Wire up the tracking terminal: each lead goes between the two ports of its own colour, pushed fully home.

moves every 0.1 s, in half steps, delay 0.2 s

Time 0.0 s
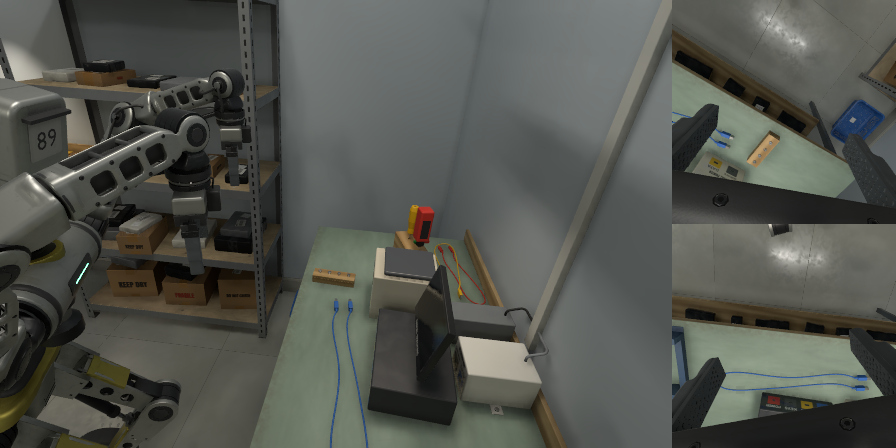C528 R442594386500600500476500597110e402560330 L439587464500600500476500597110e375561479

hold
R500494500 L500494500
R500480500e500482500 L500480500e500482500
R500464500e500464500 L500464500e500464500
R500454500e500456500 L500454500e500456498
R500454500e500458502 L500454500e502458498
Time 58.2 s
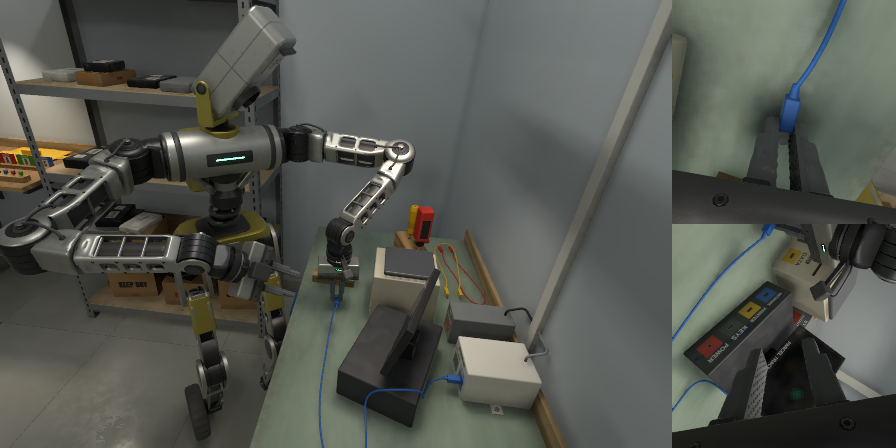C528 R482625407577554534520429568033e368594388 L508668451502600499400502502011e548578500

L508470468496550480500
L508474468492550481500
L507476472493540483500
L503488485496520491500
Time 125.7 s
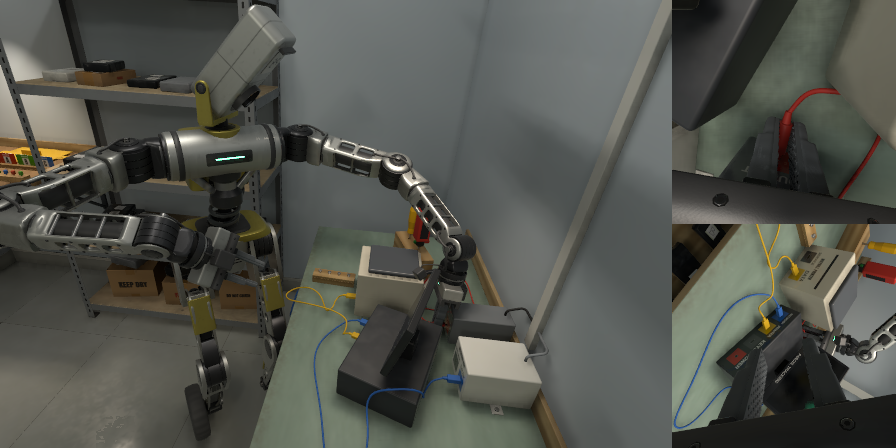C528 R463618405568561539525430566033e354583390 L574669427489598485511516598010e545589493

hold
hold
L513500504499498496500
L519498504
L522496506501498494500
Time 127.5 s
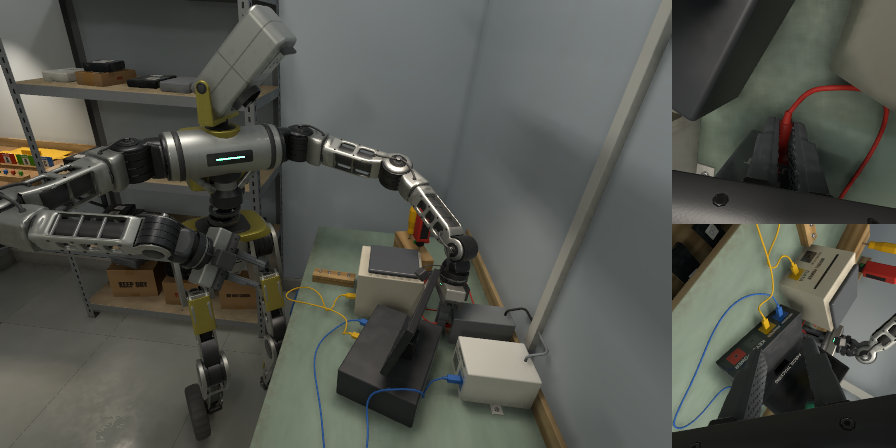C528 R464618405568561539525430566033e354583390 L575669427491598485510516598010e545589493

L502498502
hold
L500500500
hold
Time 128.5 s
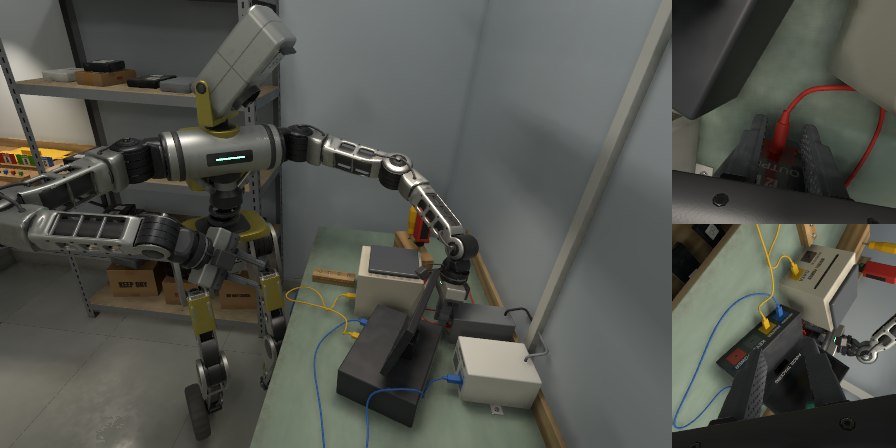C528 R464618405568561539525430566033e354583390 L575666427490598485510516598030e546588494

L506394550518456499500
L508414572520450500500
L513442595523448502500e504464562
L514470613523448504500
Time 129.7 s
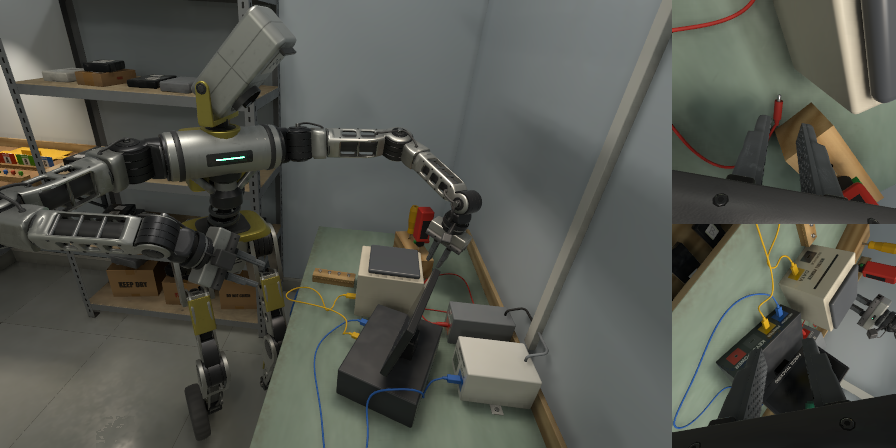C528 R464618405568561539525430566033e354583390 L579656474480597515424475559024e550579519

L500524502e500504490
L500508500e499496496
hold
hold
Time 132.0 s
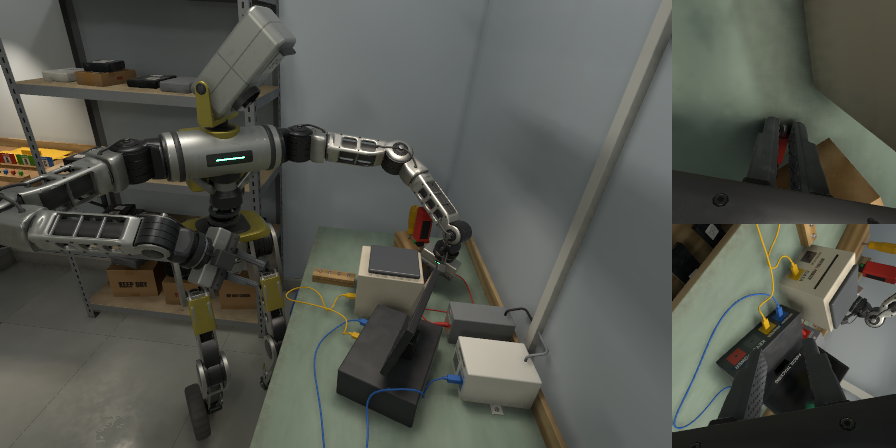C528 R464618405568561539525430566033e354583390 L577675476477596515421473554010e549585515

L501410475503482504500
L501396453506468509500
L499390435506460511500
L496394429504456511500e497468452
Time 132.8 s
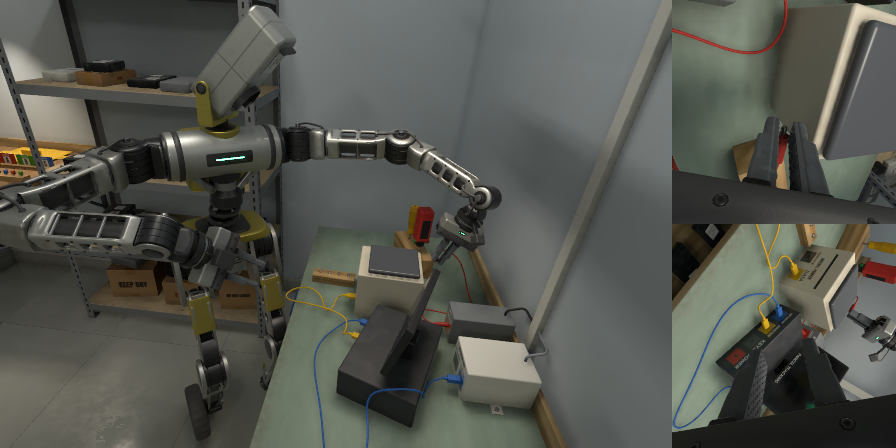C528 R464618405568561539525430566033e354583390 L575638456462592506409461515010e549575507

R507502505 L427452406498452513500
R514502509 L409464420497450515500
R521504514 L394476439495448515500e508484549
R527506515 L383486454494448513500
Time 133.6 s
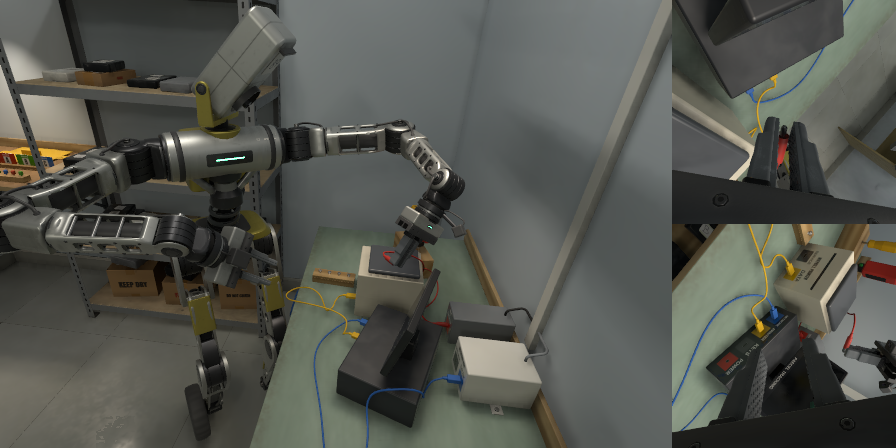C528 R471620410568562539525430566033e361584388 L533623424454582467433443452010e549569513

R525512515 L393516474491458508500e498486502
R521512512 L404516476491462508500e494466481
R518514509 L414514478491466506500
R516512507 L429514483493472503500e490466461
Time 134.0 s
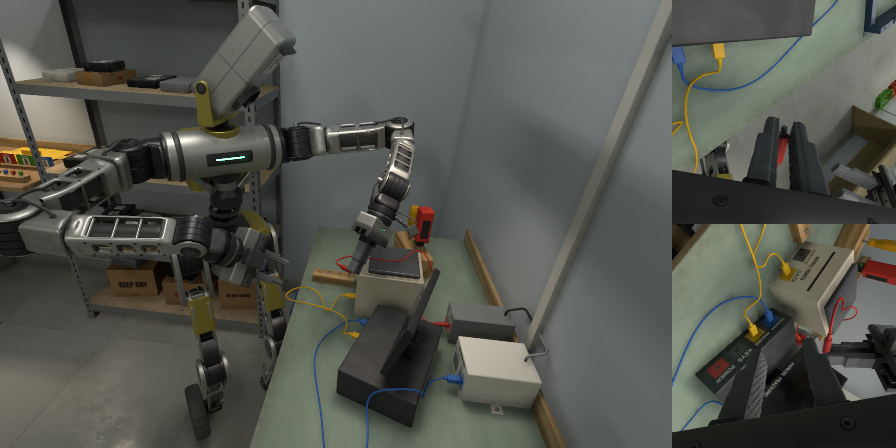C528 R476622413568562539525430566033e366584387 L512625419461577450452436439010e549568516

R512510508 L438514486495476505500e494490460
R510510508 L444512486495478505500e499514462
R509508506 L453510487494480503500
R509506502 L467506488494484503500
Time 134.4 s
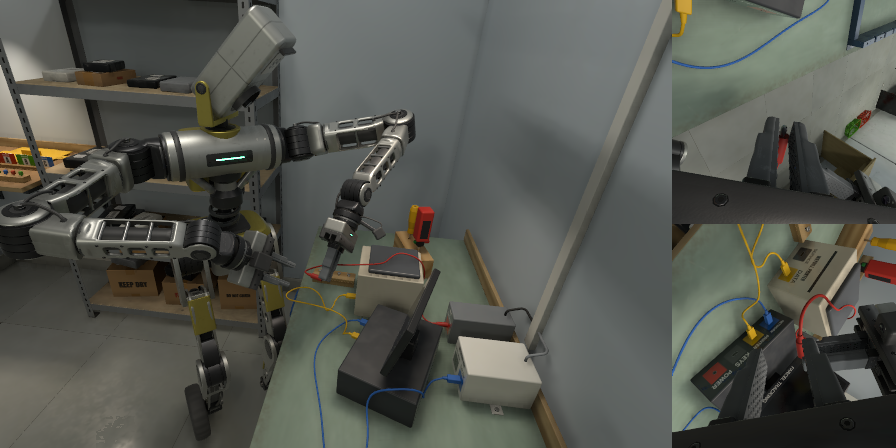C528 R480625415568562539525430566033e370585386 L495628415471573438469431434010e547562506

L484502493
hold
hold
R507508503
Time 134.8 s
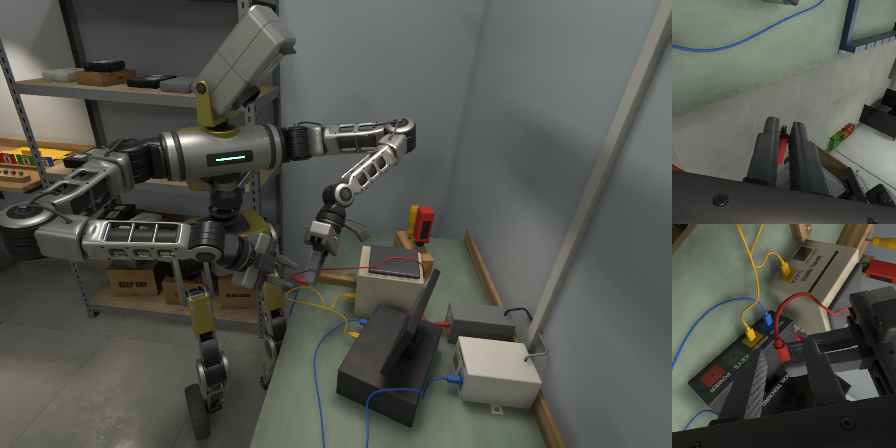C528 R481626415568561539525430566033e372586386 L490629413474571434474429434010e547566502

R514514508
R516518509
R516518509502502498500
R514516508
R511512504
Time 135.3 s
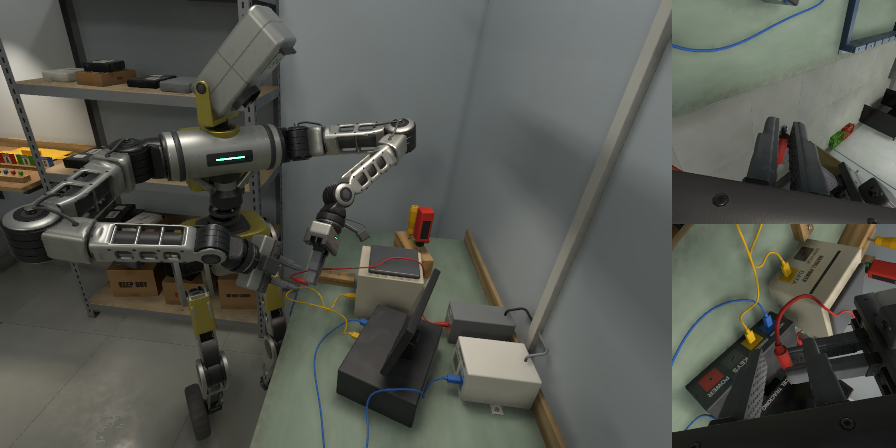C528 R484629417569561539525429566033e375588386 L490629413474571434474429434010e547566502

hold
hold
R500500500500500500467
hold
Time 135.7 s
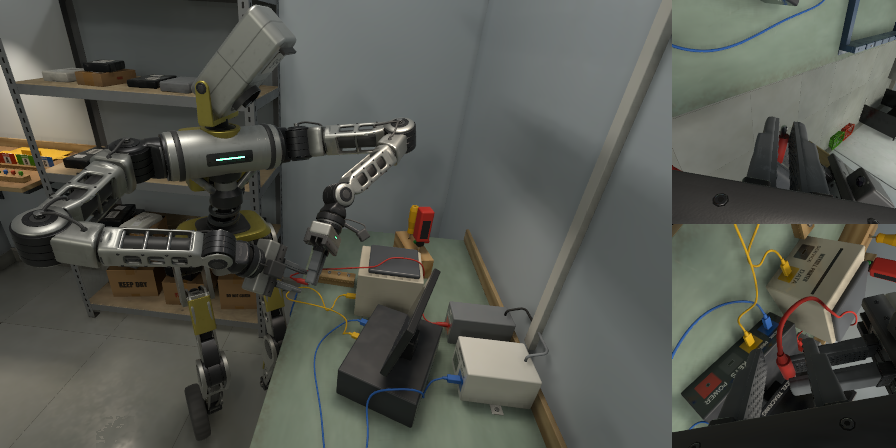C528 R485631418569561539525429566033e376588386 L490629413474571434474429434010e547566502

hold
hold
hold
hold
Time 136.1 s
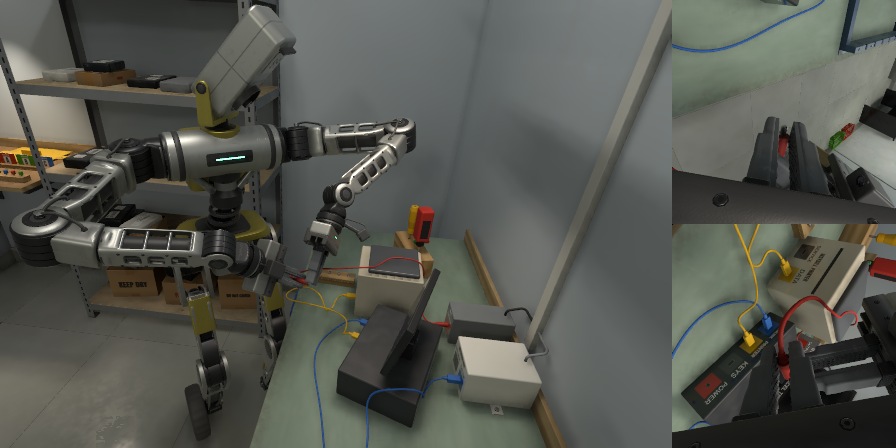C528 R485631417569561539525429566010e377588386 L490629413474571434474429434010e547566502

L500500500500500500519
hold
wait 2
L504490509
L512470528
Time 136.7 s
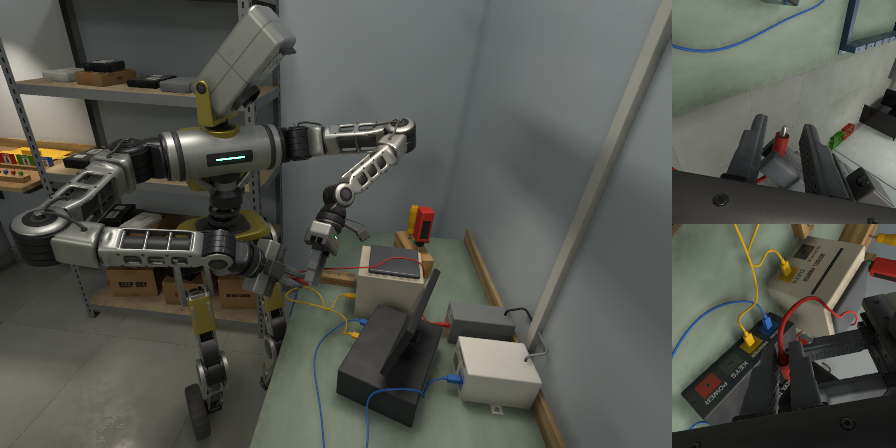C528 R486631418569561539525429566010e377588386 L490629413474571434474429434029e547566502

L529476515506494497500e497472525
L551508470517486495500
R501504484494500503500e508486498 L564538430525482493483
R506512456483502507500 L565554414525482493500
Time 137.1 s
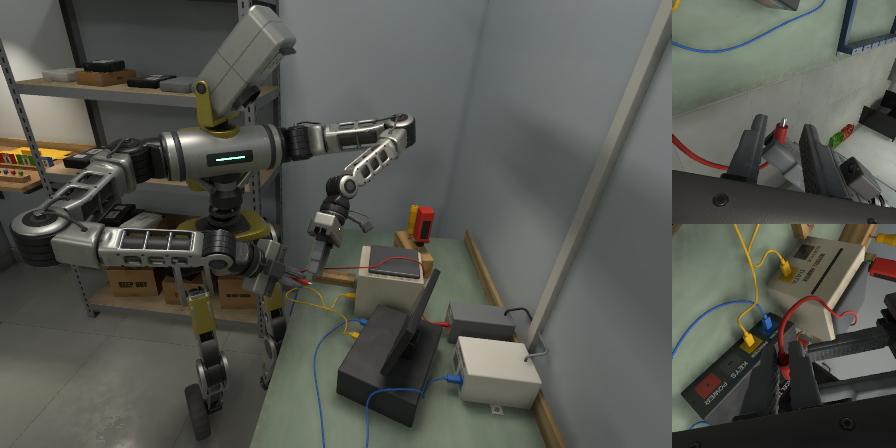C528 R486631418569561539525429566010e377589386 L495626416477573436475432431029e547561504

R511522433470504512500 L560560413523482493495
R514536416460506516500 L558560413523480493500
R518552423455506519500 L552562421522482496494
R522570447451506522500 L542566435518486497500
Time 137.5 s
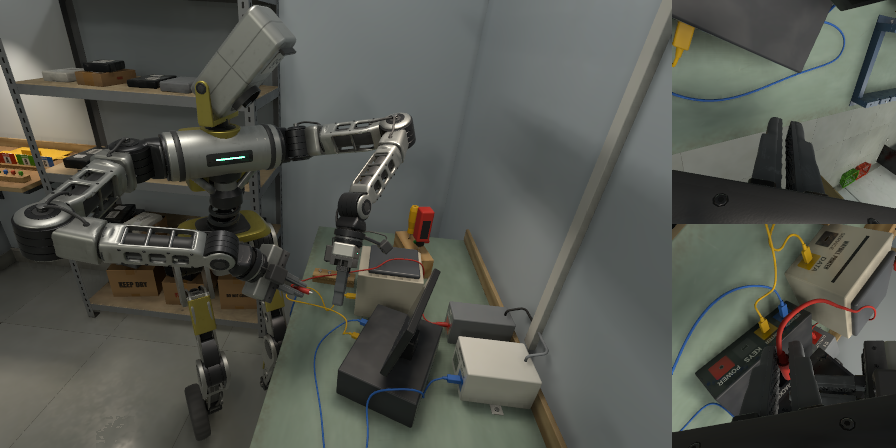C528 R487634409566568530529439574010e379585385 L507636400488584447482446418006e542561489

R528588474452506524500 L528564458512492498500e471538447
R532600496454506523500 L513554481
R535598503459506518500 L503540495500498498500
R539588501470506512500 L502528500
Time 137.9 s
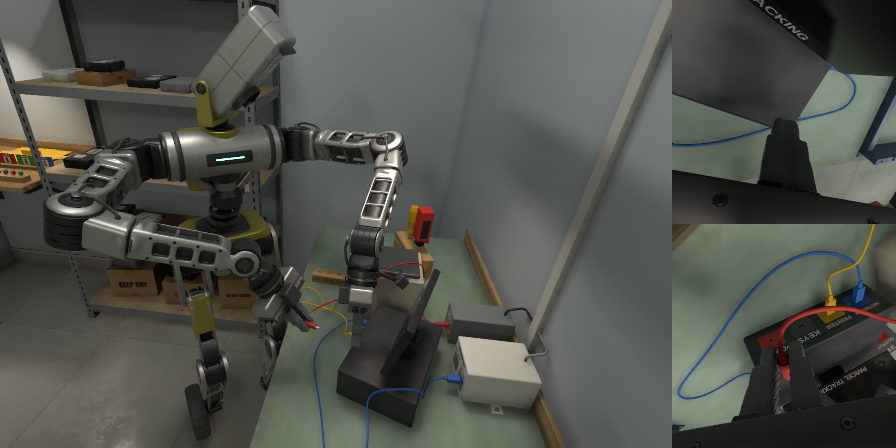C528 R492651397553585497541478589010e399581388 L517651385495591458490458410000e535571471

R536570495481504508500 L500520500
R531548490 L499520504
R521526492 L497522507
R507512497 L496530509
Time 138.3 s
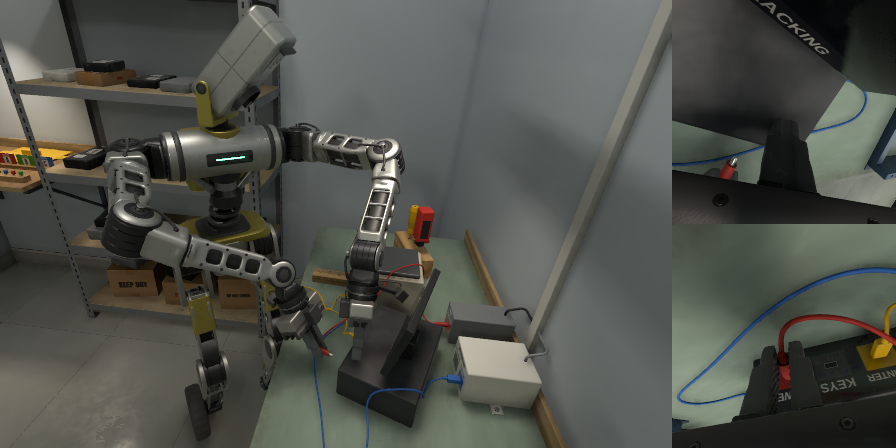C528 R500669396545587478545500589010e414589395 L517656385496591458490458410000e534573470

L494536511
L492538512506500501500
L492540512
hold
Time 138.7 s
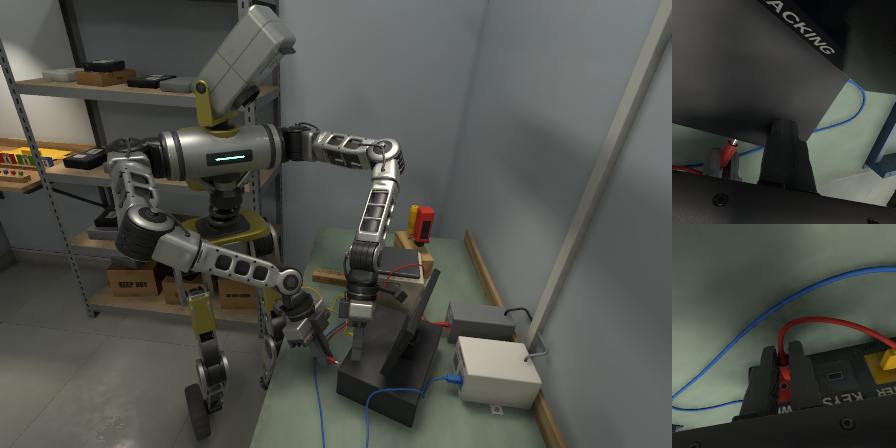C528 R502671396545586478545500589010e414590395 L517656385496589455490455411000e535574471

hold
hold
hold
R503502495
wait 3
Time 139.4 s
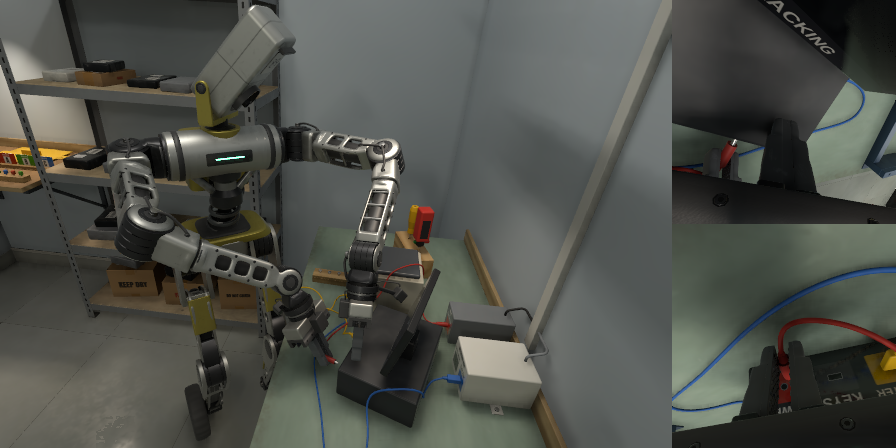C528 R502671395545586478545499589010e414591395 L517656385496589455490455411000e535574471

R503502485
R505502475500500502500
R510502478
R514502489
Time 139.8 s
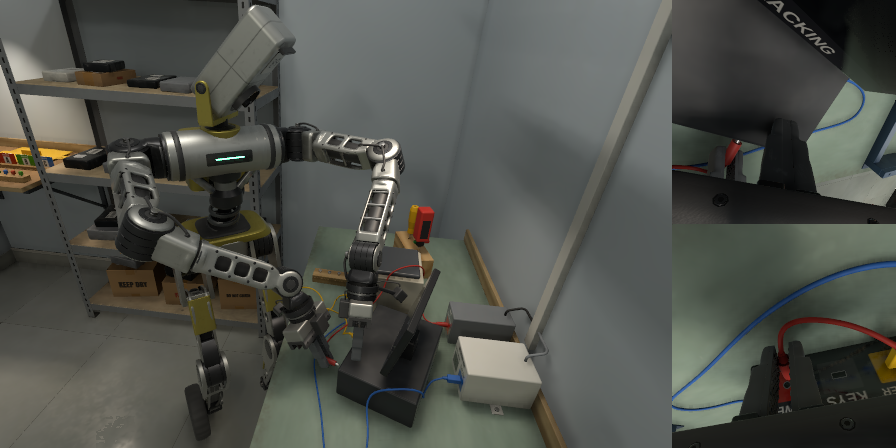C528 R503671393545587478545500589010e415591395 L517656385496589455490455411000e535574471

R513504493
R511502494
R511500494
R511500492
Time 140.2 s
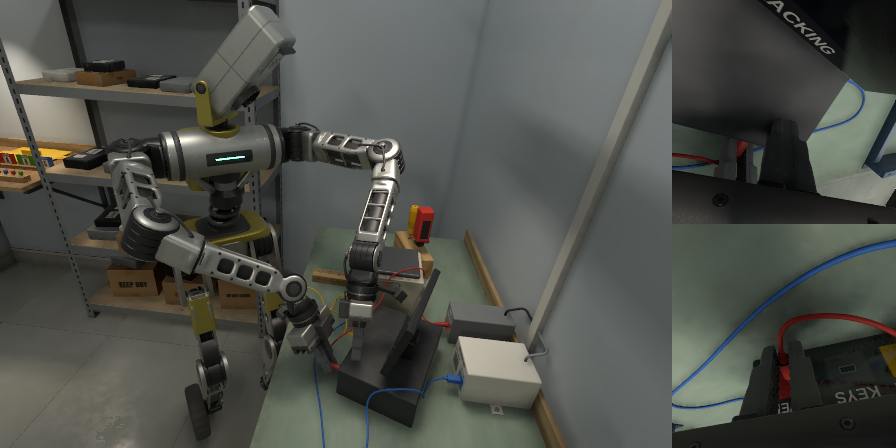C528 R505671391545587478545500589010e417591397 L517656385496589455490455411000e535574471

R513500491498498498500
R514500489
hold
hold
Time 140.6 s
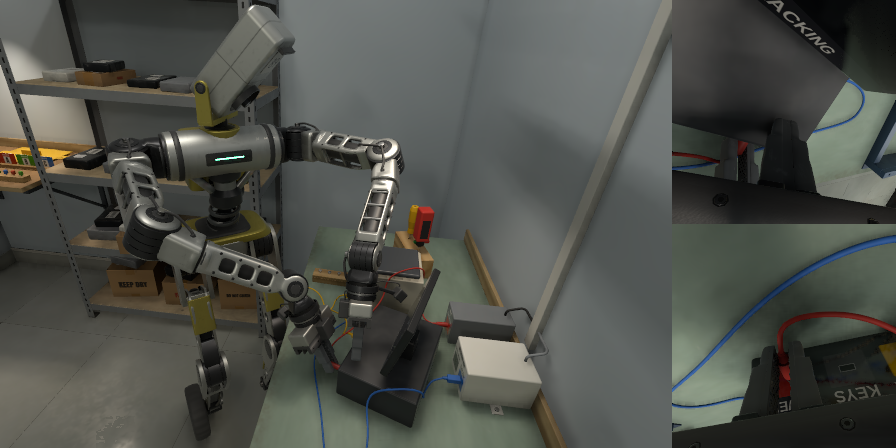C528 R505671391544587478544501590010e417591397 L517656385496589455490455411000e535574471

hold
hold
R513502491
R514500489
R514500489
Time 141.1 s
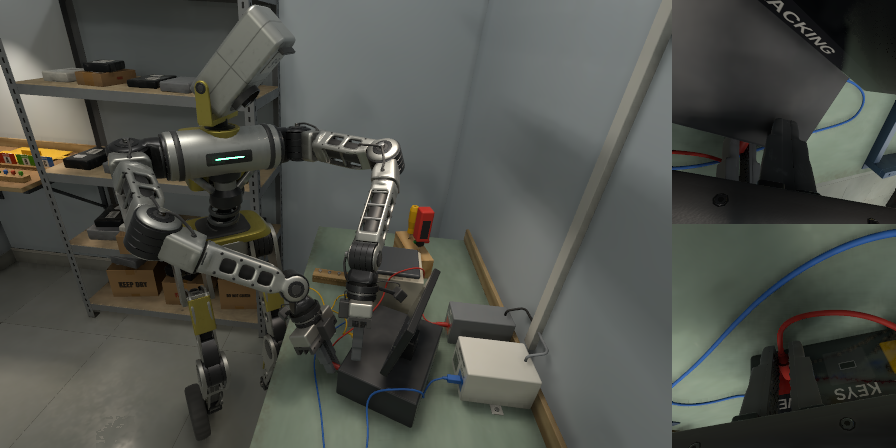C528 R506671391544587478544501590010e417591397 L517656385496589455490455411000e535574471

R514502489499500496500
hold
hold
hold
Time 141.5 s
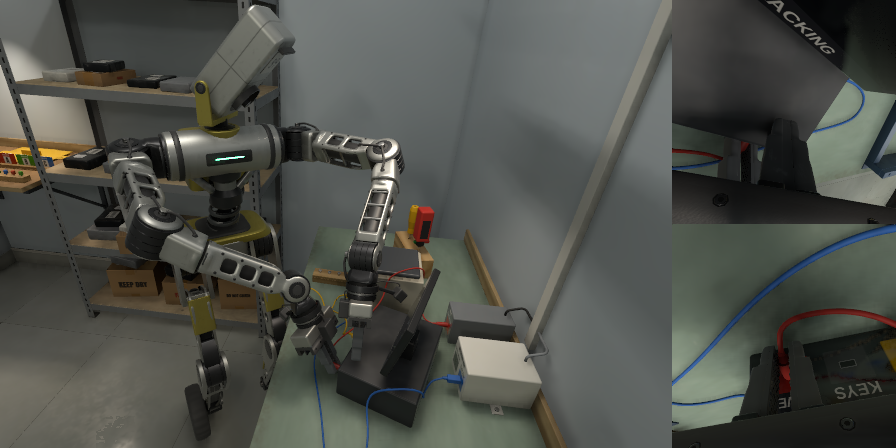C528 R507671390545587478544500590010e418592397 L517656385496589455490455411000e535574471

R513500491
R516498489
R518498486497500496500
R518496486
hold
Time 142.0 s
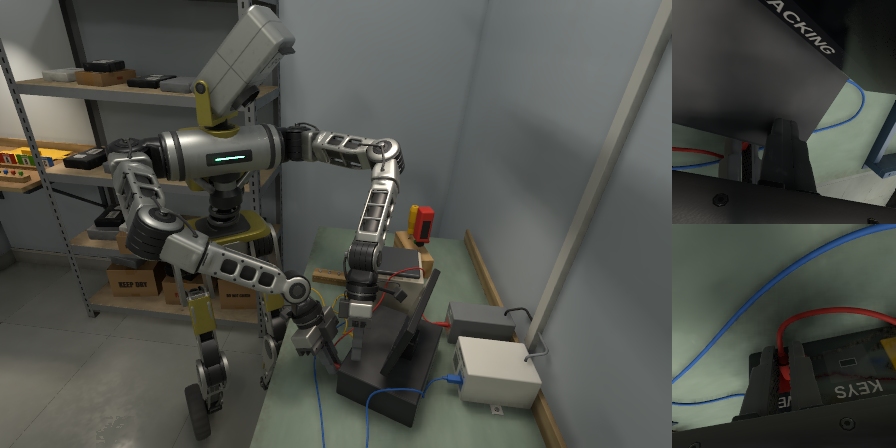C528 R507671390545587478544500590010e418592398 L517656385496589455490455411000e535574471

hold
hold
R507500495500502498500
R498504502500502500500
R496504503
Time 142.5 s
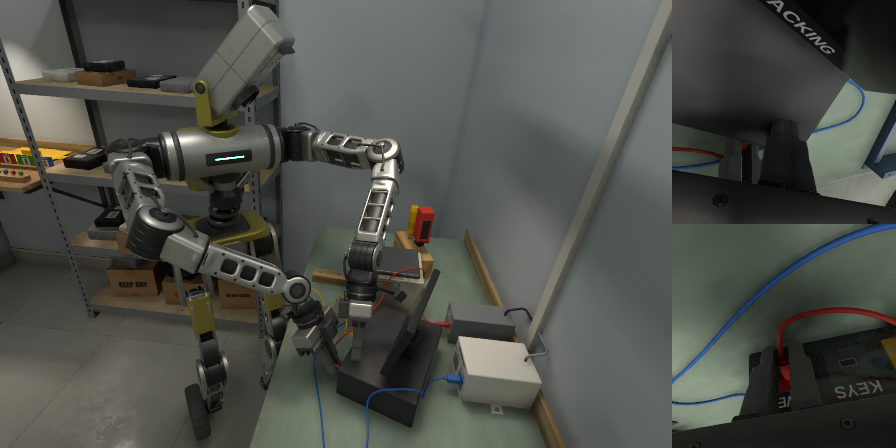C528 R507671390545587478544500590010e418592398 L517656385496589455490455411000e535574471

R496504503
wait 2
R500502502502500502520 L494516509
R502502500 L495492507
L496458503
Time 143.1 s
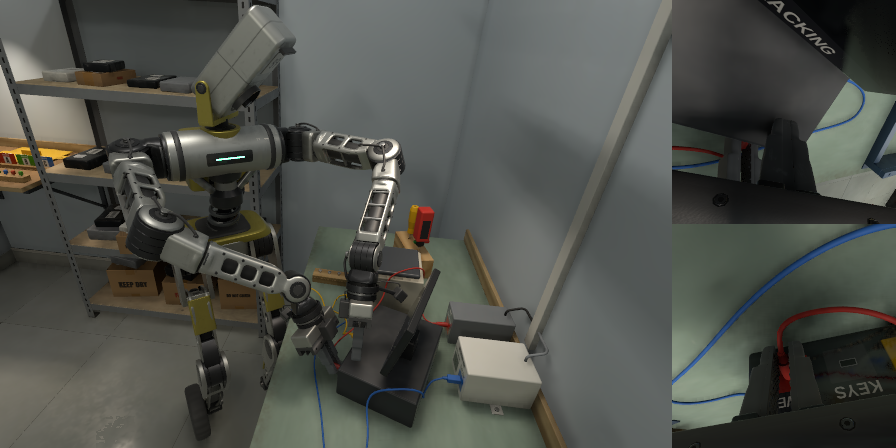C528 R507671390545586477545501589010e418591397 L517656385496590456490455411000e535573471

L503428495
L503438495
L501460496
L502480498
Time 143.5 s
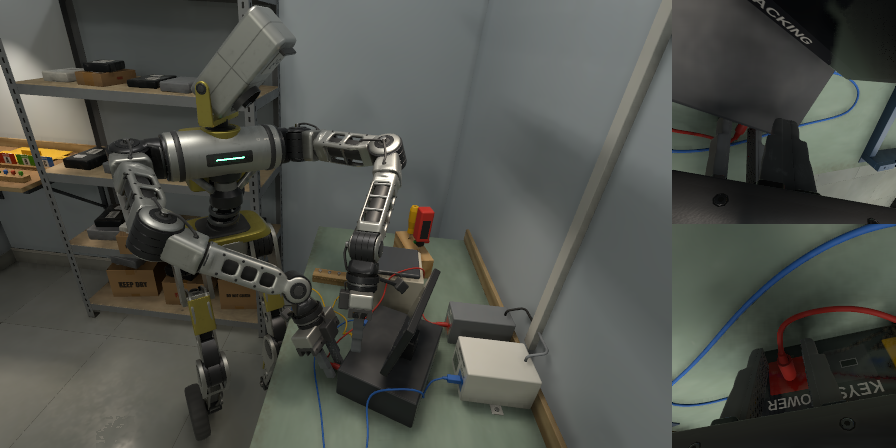C528 R507671390544587478545500589030e418592398 L517646385496591458490458410000e535568473

hold
hold
hold
hold
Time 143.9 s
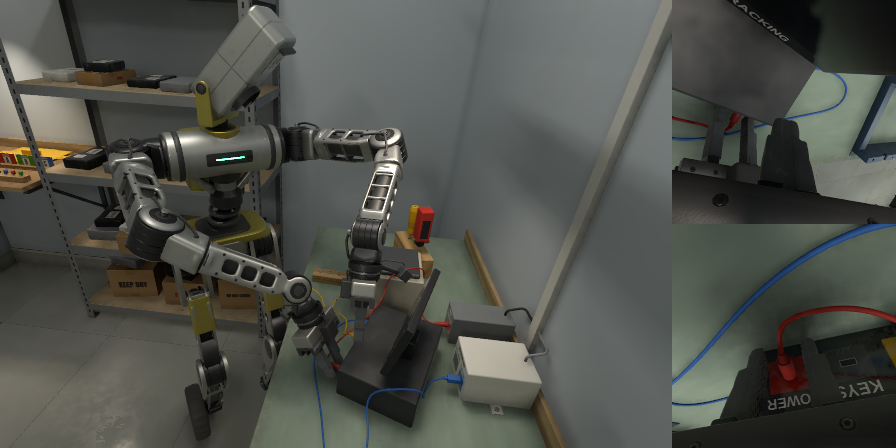C528 R507671390544587478545500589030e418591398 L517642385496591458490458410000e535567473

hold
R498502502 L500504500
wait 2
R500500500
hold
R500496500 L500496500
R494476503 L498474500
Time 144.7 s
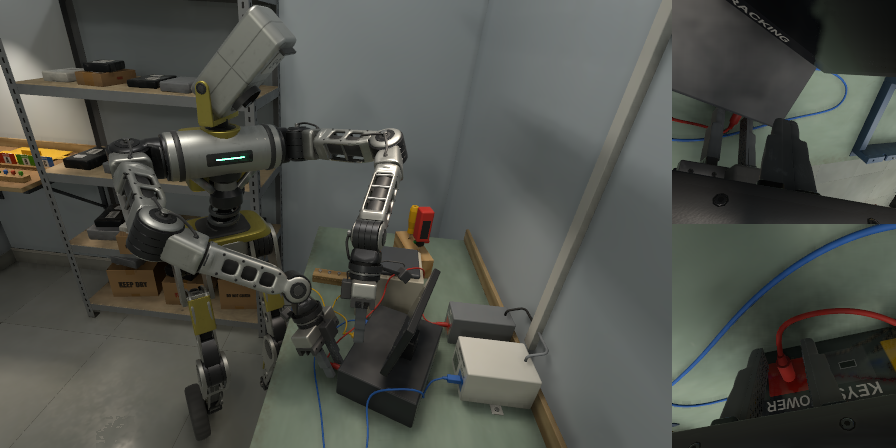C528 R507671390544587478545500589030e418592398 L517643385496591458490458410000e535567473

R485452505 L499450506500500500510
R465432501 L499436535502502500507e510456533
R446424496 L498432564506502499505
R431426491 L496438584508504498500
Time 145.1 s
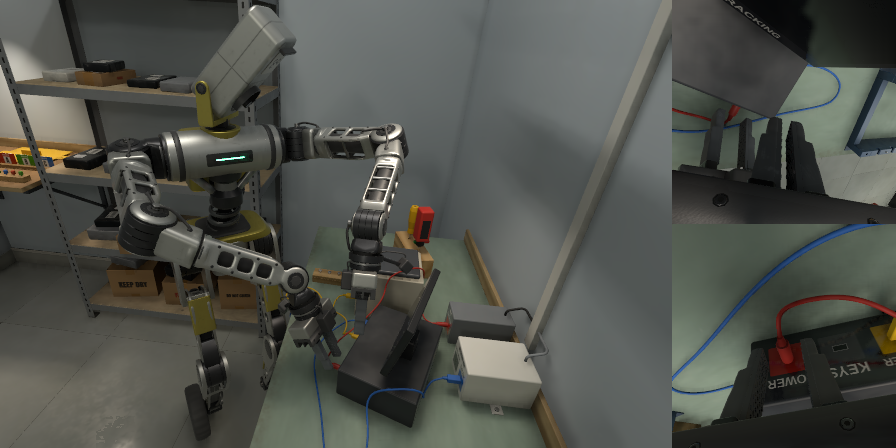C528 R503662391544587478545500589030e413585394 L517634388495591459489459410010e536561477

R424432488 L496448595510504500507
R428442486 L497452598512504500500
R437450488e432454487 L495452599512506500513
R451462491e452468493 L495452599510506500500
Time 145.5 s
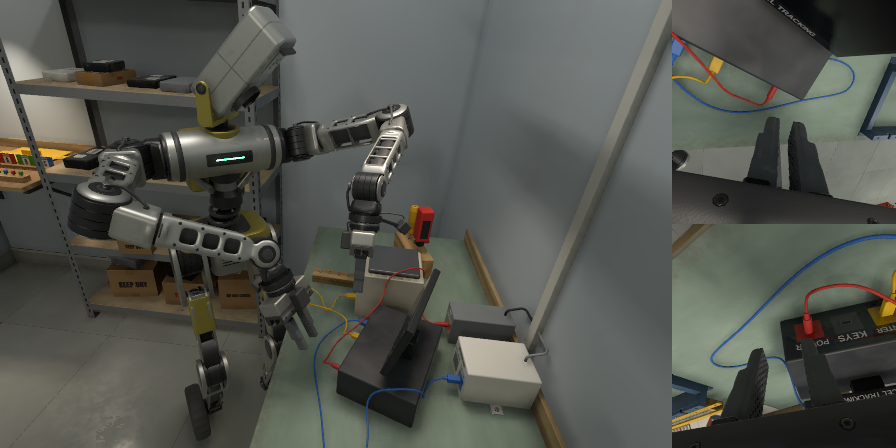C528 R488646389545587478545500589030e397574388 L516621407495594465487465407017e541553493

R468474494e467482496 L497452598510504498505
R483488497 L497458588510504498500
R496496499500498500500 L497464578510504500500
R500500498 L499472559
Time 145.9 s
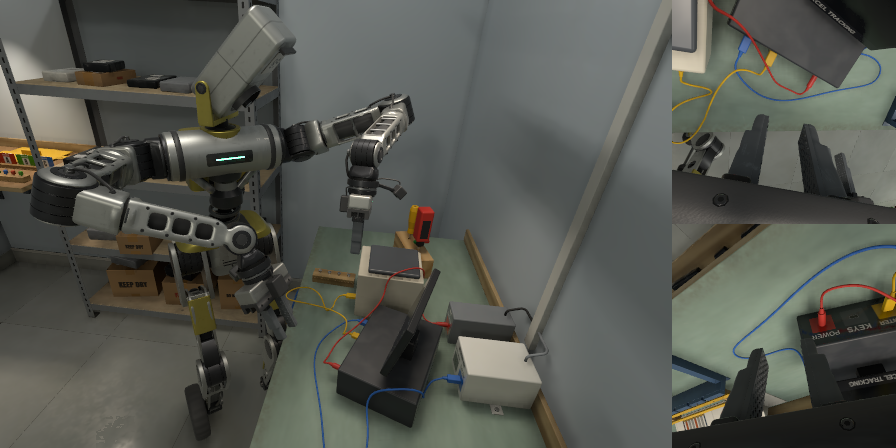C528 R480640387545587478545500589030e390569387 L515612426495595470483470406028e544550507

L500480541506502499500
L498490521504502499500
L499498504502500500503
L500500500
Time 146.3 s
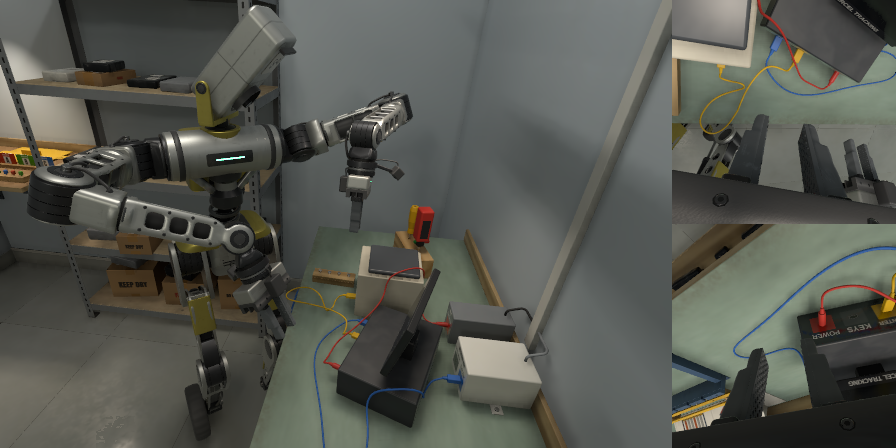C528 R480640387545587478544500590030e389569387 L515606437495597475481474405028e544551518

hold
L500500500
hold
hold
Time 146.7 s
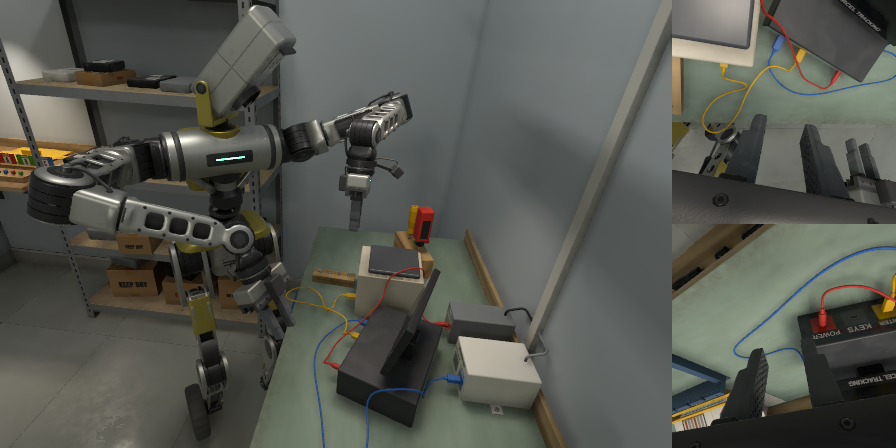C528 R480640387545587478544500590030e389569387 L515606438495597475481475405031e544551518

hold
hold
hold
hold
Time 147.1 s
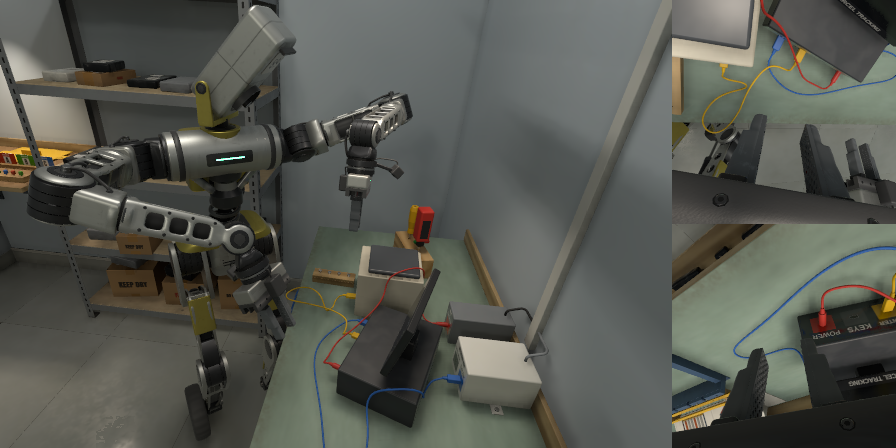C528 R480640387545587478544500590030e389569387 L515606437495597475481475405031e544551518

hold
hold
hold
hold
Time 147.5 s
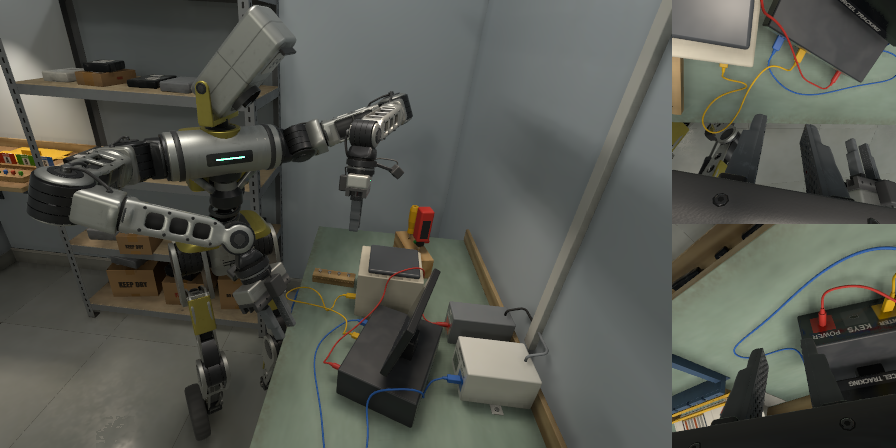C528 R480640387545587478544500590030e389569387 L515606437495597475481475405031e544551518

done
